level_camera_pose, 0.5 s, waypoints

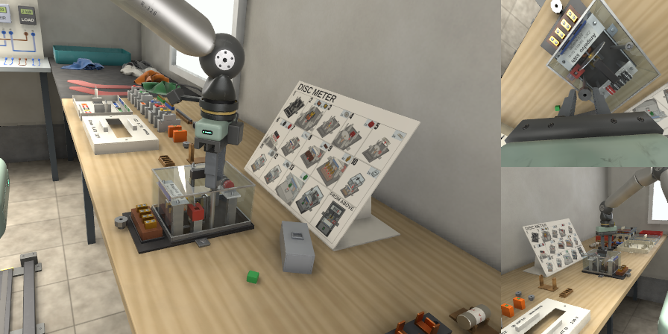R -41 287 631, 0 100 0, 23 0 97, 31. Base. Camera 414, 4 38 92, 99 -10 0
R490572408500600500523500597031 B500500500

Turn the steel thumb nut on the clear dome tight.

R490572408501600500523500597014
